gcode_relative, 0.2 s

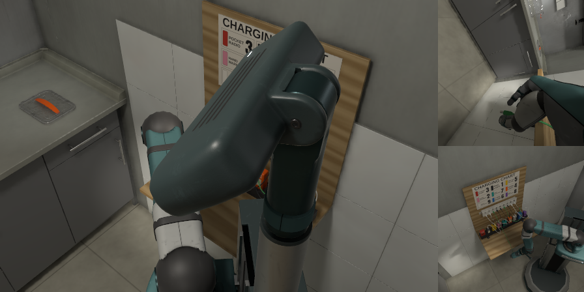R 110 -425 788, -37 -28 -89, 65 -76 -3, 15, tips 15 26 124, 15 68 125, 6 44 74. Base. Camera 23 441 1989, -4 -74 -67, -100 6 0

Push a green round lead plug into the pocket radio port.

G91 G1 X-7.8 Y-0.4 Z-0.7 A-0.2 B0.5 C-0.2 S14.6
